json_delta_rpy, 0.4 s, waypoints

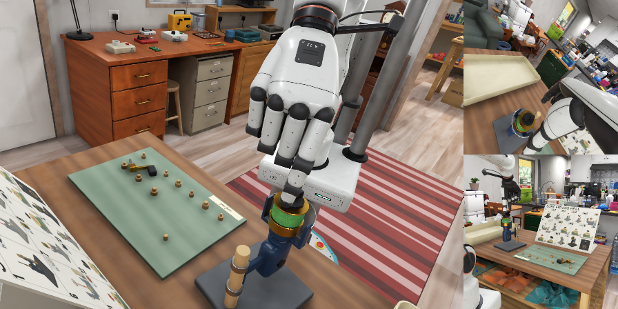R 606 43 264, 0 2 -100, 98 20 1, 80, tips 21 -4 177, 21 132 178, 9 62 105, -14 57 94, -30 55 85. Base. Camera 1015 96 520, -79 -30 -53, -43 89 15

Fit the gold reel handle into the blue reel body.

{"arm": {"position": {"x": -10.9, "y": -27.3, "z": -3.0}, "rotation": {"roll": -0.6, "pitch": 0.3, "yaw": -17.6}, "grip": 0.46, "thumb": {"thumb_x": 0.8, "thumb_y": 10.6, "thumb_z": -0.2}, "index": {"index_x": 0.0, "index_y": -17.1, "index_z": 0.1}, "middle": {"middle_x": 0.0, "middle_y": 0.3, "middle_z": -0.6}, "ring": {"ring_x": 0.1, "ring_y": 0.3, "ring_z": -0.6}, "little": {"little_x": 0.4, "little_y": 0.0, "little_z": 0.1}}}
